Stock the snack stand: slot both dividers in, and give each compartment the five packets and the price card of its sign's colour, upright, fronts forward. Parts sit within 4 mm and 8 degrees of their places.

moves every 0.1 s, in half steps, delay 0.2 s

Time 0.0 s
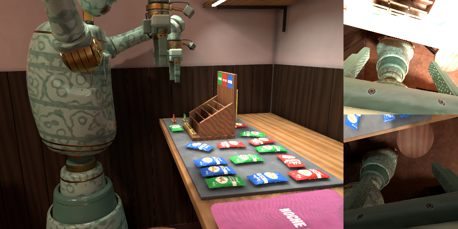C514 R488513443501600500518500402110e428448403 L498535536499600501517501402110e473476604

hold
B501498494
B503494479
R500500498 B505490461
B506487451
B506487452
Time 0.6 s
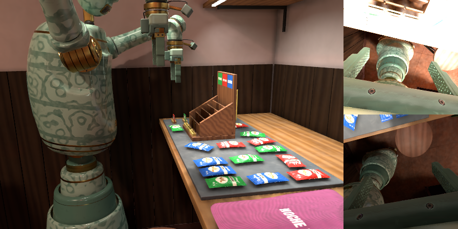C514 R487513439501600499514499401110e427448401 L500534531500600500514500401110e476476601

L498498500 B505490464
hold
hold
hold
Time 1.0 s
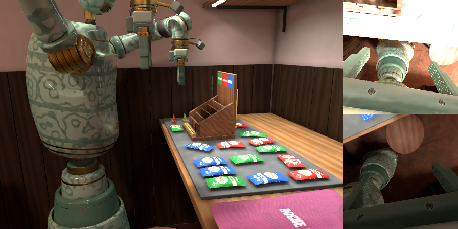C514 R480513423501600500502500400110e415448394 L504535513499600501502501400110e490476585

hold
hold
hold
hold
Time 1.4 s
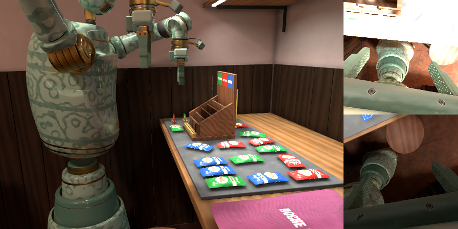C514 R480513424501600500502500400110e415448394 L504535515499600501502501400110e490476585

hold
L497500496498498502500
L491508481493492509500
L478516454483482520500e511526491
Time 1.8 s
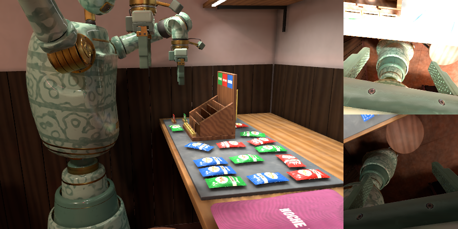C514 R480513424501600500502500400110e415448394 L504535515499600501502501400110e490476585

L466524426472468536500e516540484
L454522397464454551500e521556473
L449514372459438570500e523580473
L453498355459426586500e520594469
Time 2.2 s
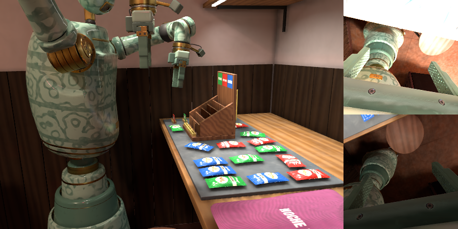C514 R480513424501600500502500400110e415448394 L499538503482597485520489403110e492481583

L466480349461416600500e515604464
L489464354468414609500e507606465
L517458367475414616500e500608466
L544462387481422615500e494598467
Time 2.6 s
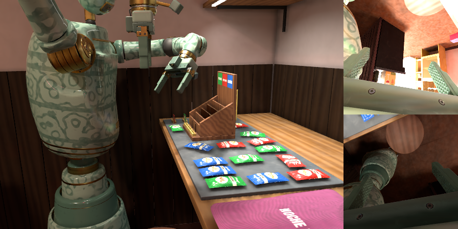C514 R480513424501600500502500400110e415448394 L491538478452571449566491426110e496498575

L559472412486432609500e488586471
L562486437490446594500e487572478
L551496461493462571500e488554483
L533500477496476545500e491534491
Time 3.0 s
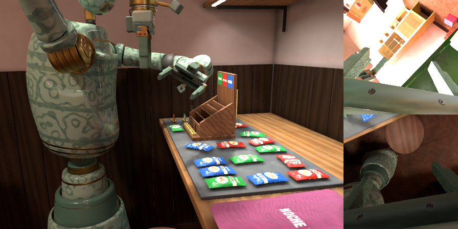C514 R480513424501600500502500400110e415448394 L499530452456518412578555471110e495517568

L517500490496488519500e494516497
L504500497
hold
hold
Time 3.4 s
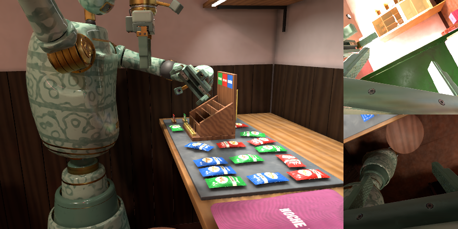C514 R480513424501600500502500400110e415448394 L505530448466505406564574480110e494524565

hold
L510492503498496502500
L539472507493486507500
L583442517486470514500
L630414537477454521500e502500530
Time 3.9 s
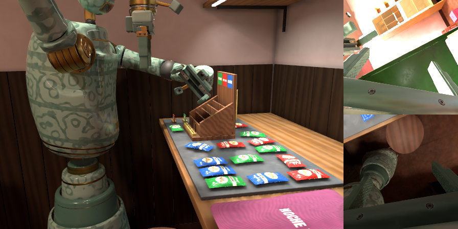C514 R480513424501600500502500400110e415448394 L507529448468503405564574481110e493525565

L676392568467438528500e501498540
L714380611463426537500e498500547
L740378666456418548500e495504555
L747392724451412557500e492506562
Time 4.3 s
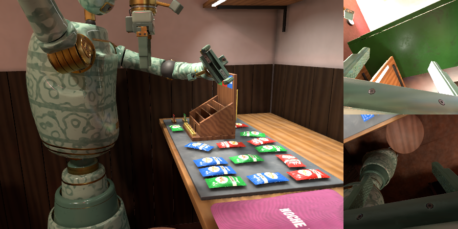C514 R480513424501600500502500400110e415448394 L537510458504483402556582488110e494524571

L736418776446412564500e490506566
L707448814442414568500
L658484826441424570500
L611512824441432570500e480504563
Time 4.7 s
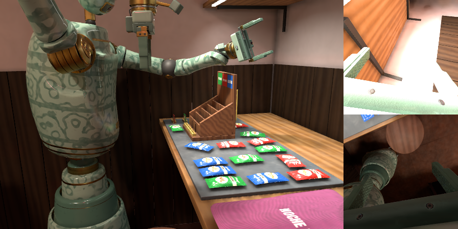C514 R480513424501600500502500400110e414448394 L581491498561468427531594485110e493524583

L565532794442446564500e479504555
L527544755445458558500e478504551
L504544711450468549500e482502545
L487540661457476540500e485500536
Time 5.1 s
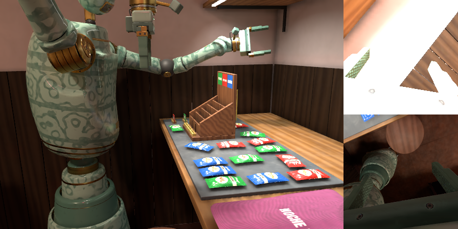C514 R480513424501600500502500400110e414448394 L607493569597492478496586449110e489524597

L483530615467484528500e487498526
L483518573478490519500e492498517
L491508536
L497502510497498504500
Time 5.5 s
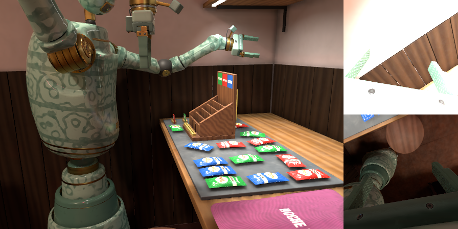C514 R480513424501600500502500400110e415448394 L605500600599513492485566426110e485524606

hold
L498498500500500500500
hold
L498502500500500500500
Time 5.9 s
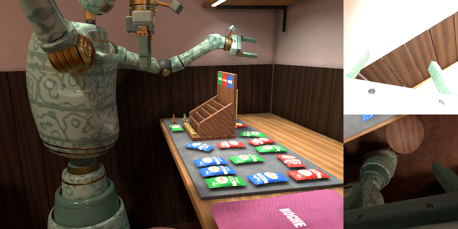C514 R480513424501600500502500400110e415448394 L604501603598516493484563424110e485523607

L497512496495500507500
L493532493488498516500
L487556490477496527500
L478582487469494538500e496508503
